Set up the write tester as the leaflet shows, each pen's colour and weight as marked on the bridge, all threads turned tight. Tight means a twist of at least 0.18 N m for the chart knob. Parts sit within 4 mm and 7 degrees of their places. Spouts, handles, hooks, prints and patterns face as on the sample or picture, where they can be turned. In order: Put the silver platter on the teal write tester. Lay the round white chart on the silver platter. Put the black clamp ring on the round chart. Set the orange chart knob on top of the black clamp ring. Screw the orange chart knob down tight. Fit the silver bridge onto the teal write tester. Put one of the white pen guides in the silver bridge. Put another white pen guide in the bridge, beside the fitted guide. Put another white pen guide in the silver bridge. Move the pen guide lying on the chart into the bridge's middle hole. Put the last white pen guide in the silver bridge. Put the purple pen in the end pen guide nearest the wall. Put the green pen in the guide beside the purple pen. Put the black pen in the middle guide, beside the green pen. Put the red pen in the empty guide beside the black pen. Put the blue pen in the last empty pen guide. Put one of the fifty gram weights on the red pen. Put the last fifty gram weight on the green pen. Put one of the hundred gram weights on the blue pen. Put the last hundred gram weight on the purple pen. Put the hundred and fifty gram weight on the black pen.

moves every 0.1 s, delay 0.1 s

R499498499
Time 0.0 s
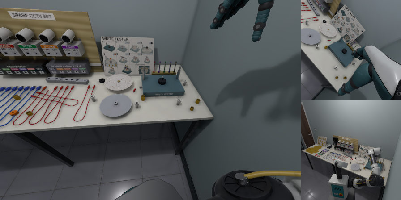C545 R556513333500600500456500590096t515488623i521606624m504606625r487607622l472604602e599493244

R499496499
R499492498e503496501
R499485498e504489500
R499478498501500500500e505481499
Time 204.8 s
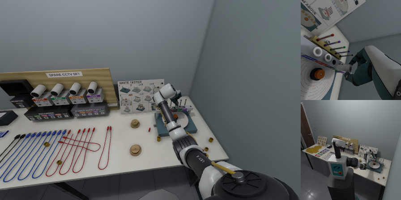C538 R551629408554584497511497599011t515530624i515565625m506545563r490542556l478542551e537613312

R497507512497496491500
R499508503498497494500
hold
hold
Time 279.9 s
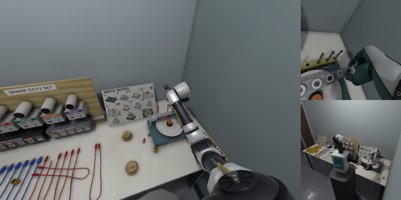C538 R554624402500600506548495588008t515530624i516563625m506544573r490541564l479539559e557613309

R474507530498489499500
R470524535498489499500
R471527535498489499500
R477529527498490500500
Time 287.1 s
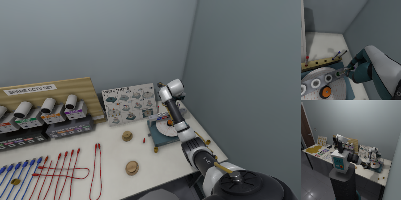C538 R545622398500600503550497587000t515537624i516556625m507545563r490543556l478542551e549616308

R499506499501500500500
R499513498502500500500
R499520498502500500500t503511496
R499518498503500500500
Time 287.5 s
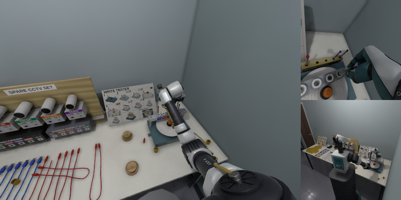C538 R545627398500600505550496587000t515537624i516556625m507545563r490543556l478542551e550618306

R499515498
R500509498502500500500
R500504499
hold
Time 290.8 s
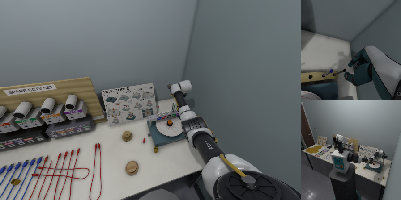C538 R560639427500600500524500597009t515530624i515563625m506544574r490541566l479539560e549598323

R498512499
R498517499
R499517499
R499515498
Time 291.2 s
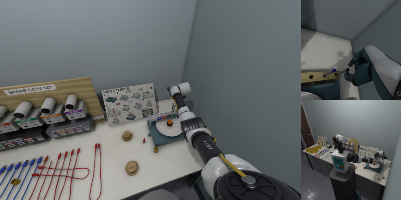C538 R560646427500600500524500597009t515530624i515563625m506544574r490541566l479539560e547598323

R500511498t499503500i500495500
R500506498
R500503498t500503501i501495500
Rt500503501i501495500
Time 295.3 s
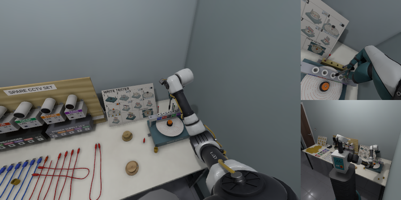C538 R535608396500600500489500599000t515536624i517555625m506545563r490542556l478542551e558609312

hold
hold
Rt503511497r500501499
hold
hold
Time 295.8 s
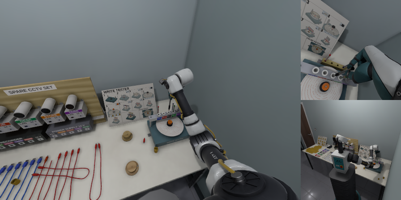C538 R535608396500600500489500599000t515536624i517555625m506545563r490542556l478542551e558609312

hold
hold
R500498499
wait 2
R499498499
hold
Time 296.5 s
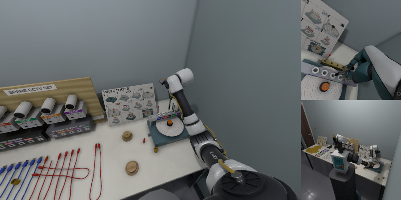C538 R535608396500600500489500599000t516536624i517555625m506545563r490543556l478542551e558609312

hold
R499507498502500499500
R499516497503500499500
R499524496503500499500
R500525497502499500500
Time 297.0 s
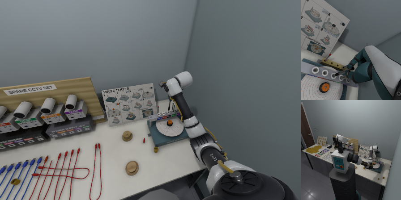C538 R535614396501600502489498599000t516536624i517555625m506545563r490543556l478542551e559612309

R500521498501496500500
R500516499500493500500
R499508499500488500500
R499504499500484500500
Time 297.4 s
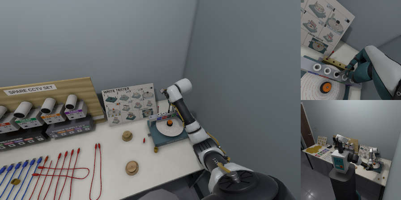C538 R535621396501600503481497598000t516536624i517555625m506545563r490543556l478542551e563614306

R500501498500481500500
R500501498500481500500
R499500499500482500500
R499500499500484500500
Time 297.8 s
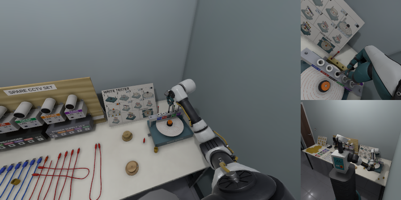C538 R535622396500600503458498591000t516536624i517555625m506545563r490543556l478542551e569611306

R499499499501488500500
R500499498500492500500
R499499498500496501500
hold
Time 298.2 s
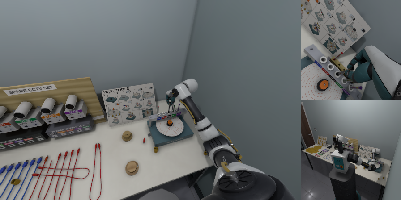C538 R535622395500600503447498584000t516536624i517555625m506545563r490543556l478542551e572609306

hold
hold
R500506499501500500500
R500513499502500500500
R500520499503500500500
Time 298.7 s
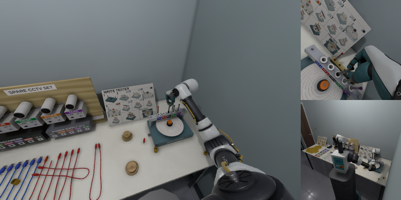C538 R535624396499600503446497584000t516536624i517555625m506545563r490543556l478542551e573610305

R500519499503500500500
R499515499
R499509499
R499504499501500500500
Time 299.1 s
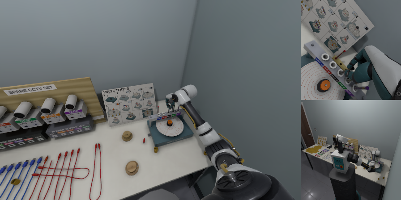C538 R535631396499600506446494584000t516536624i517555626m506545563r490543556l478542551e573612302

hold
hold
hold
Rt501506498i501494498
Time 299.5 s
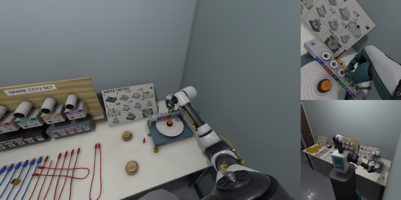C538 R535632396499600507446494584000t516536624i517555626m506545563r490543556l478542551e573612301

Rt499500500i500499500
Rt500498500i500502500
Rt500496500i499504500
Rt500495500i499507500m500500502r500499502l500499502
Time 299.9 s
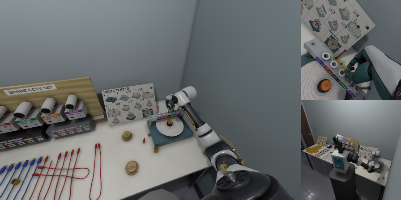C538 R535632396499600507446494584003t515534625i517557626m506545563r490543556l478542551e573612301

Ri499506500m500500504r500497503l501497503
Rt500499500m500499504r500498506l500498505
Rm500499507r500499504l500499503
Rm500500504l500500502
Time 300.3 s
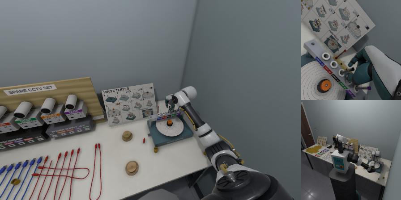C538 R535632396499600507446494584008t515531625i516563626m506544568r490540561l478539555e573612301

Rm500501504r500500502l501500502
R499493498i500499500m500500502r500500502
R499483498m500500502r500500502
R497472501500501500500t500499500i499500500m500500502r500500502l500500502
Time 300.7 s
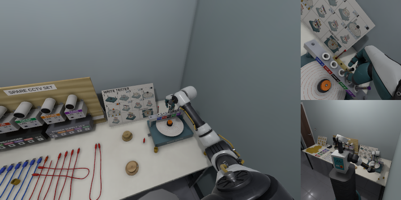C538 R535630396499600507446494584008t515531625i516563626m506544572r490540563l479539557e573612302

R492464507499502500500m500500502r500500502
R485474516498503500500r500500502l500500502
R475496525497504500500
R468517532497504499500r500500501
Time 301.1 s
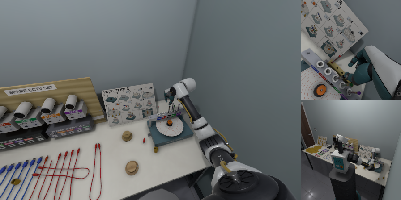C538 R531622401499600505450495586009t515530625i515563626m506544574r490540565l478539559e562610310

R465526535497504499500
R470528530498504499500
R478529521499504499500
R487528512499503499500
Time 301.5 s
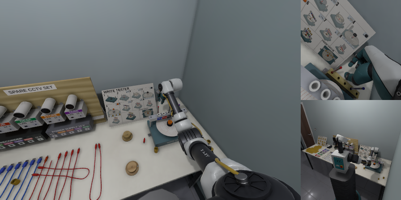C538 R520632413500600501454499589009t515530625i515563626m506544574r490540566l478539560e543608316

R494523505
R498515501
R500506499501501500500
R500501499
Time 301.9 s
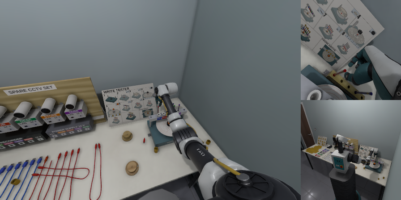C538 R518640415500600500455500589009t515530625i515563626m506544574r490540566l478539560e539608316

hold
hold
R499505498
R499511499
R499517499
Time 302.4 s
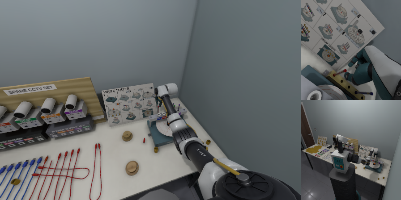C538 R518641415500600500456500590009t515530625i515563626m506544574r490540566l478539560e539609316

R499516499
R499515498
R500511498t500506500i501494500
R500507498
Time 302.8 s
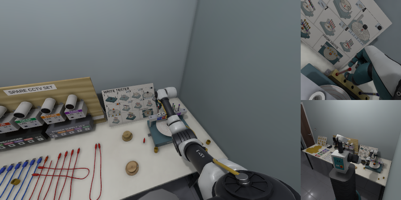C538 R518648415500600500456500590009t515530625i515563626m506544574r490540566l478539560e539610315

Ri501493500
R499500499t500505500i501493500
Rt500502499i500497499
Rt501506498i501494497r500500499l501500499
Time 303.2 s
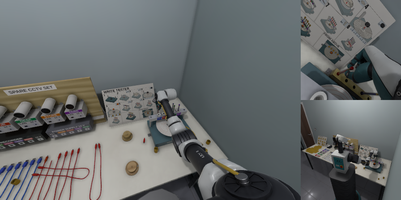C538 R518649415500600500456500590000t515535625i516557627m506544574r490540566l478539560e539610315

Rt501510496i502489495m500500497r500500497l501500497
Rt501513496i502489495
Rm500500497r500500497
Ri502488496m500500497r500500497l501500497
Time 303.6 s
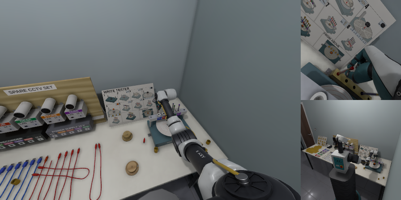C538 R518650415500600500456500590000t515536624i516556626m506544571r490540563l479539557e539610315

Rm500500497
Rm500500497r500500497
R500492498m500500497r500501497l500500498
R500482498
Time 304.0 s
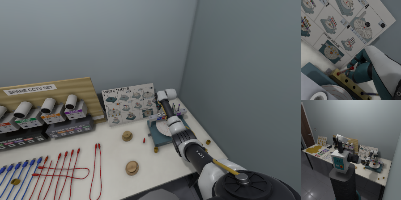C538 R518650415500600500456500590000t515537624i516556626m506544568r490540560l479539554e539610315

R500469498m500500497r500501497l500501498
R499459498
R500451495m500500497r500501498
R503447490t502512496m500501498l500501499
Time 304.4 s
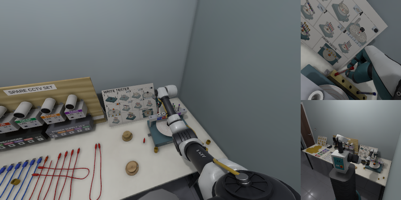C538 R518638414500600501456499590000t515537624i516556626m506544565r490541557l479540552e540608316

R507447481
R510451472r499501499l500501499
R512453467
R513453465
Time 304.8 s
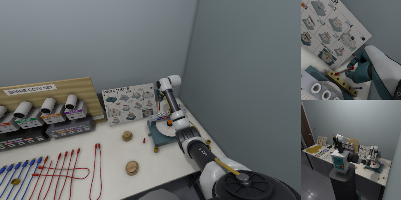C538 R521620407500600501456499590000t515537624i516556626m506545563r490542556l478541551e547608316

R512460467
R511469469
R508485476
R504500486
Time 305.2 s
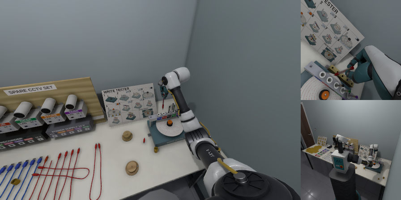C538 R525606395500600501456499590000t515537624i516556626m506545563r490542556l478541551e556607314

R501509494
hold
hold
hold
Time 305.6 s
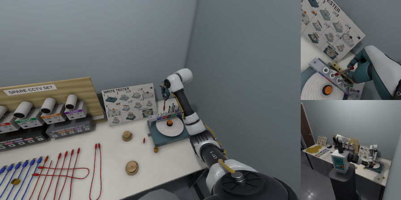C538 R526608393500600500456500590000t515537624i516556626m506545563r490542556l478541551e558609313

hold
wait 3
R500507498501500500500
R500516497502500501500
R500524496502500501500
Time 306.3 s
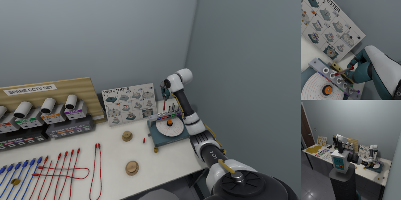C538 R526610393500600501456499590000t515537624i516556626m506545563r490542556l478541551e559610311

R500526497502499500500
R500521499501497500500
R499515499500493500500
R499507499500488500500
